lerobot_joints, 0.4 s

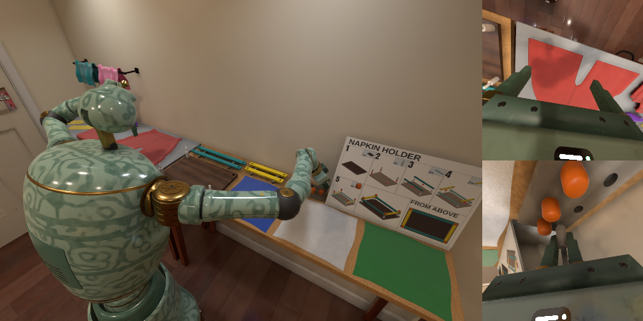R joints 98 65 -84 72 78 -78 84, 660 -594 44, 42 -43 -80, 73 69 1, 16. L joints 125 74 -81 118 164 -143 104, 432 355 190, 0 0 -100, 0 100 0, 110. Torso joints 172. Base. Camera -167 -610 687, 73 39 -57, 47 -88 0
{"right_j1.pos": 98.5, "right_j2.pos": 64.5, "right_j3.pos": -84.4, "right_j4.pos": 71.7, "right_j5.pos": 77.6, "right_j6.pos": -77.8, "right_j7.pos": 83.6, "right_grip.pos": 15, "left_j1.pos": 125.4, "left_j2.pos": 73.8, "left_j3.pos": -81.3, "left_j4.pos": 117.7, "left_j5.pos": 164.2, "left_j6.pos": -143.4, "left_j7.pos": 104.1, "left_grip.pos": 100, "t1.pos": 172.0, "forward.pos": 0.0, "left.pos": 0.0, "turn_left.pos": 0.0}

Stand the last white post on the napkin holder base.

{"right_j1.pos": 100.4, "right_j2.pos": 64.9, "right_j3.pos": -83.3, "right_j4.pos": 72.6, "right_j5.pos": 79.2, "right_j6.pos": -81.2, "right_j7.pos": 83.7, "right_grip.pos": 0, "left_j1.pos": 125.4, "left_j2.pos": 73.8, "left_j3.pos": -81.3, "left_j4.pos": 117.7, "left_j5.pos": 164.2, "left_j6.pos": -143.4, "left_j7.pos": 104.1, "left_grip.pos": 100, "t1.pos": 172.1, "forward.pos": 0.0, "left.pos": 0.0, "turn_left.pos": 0.0}
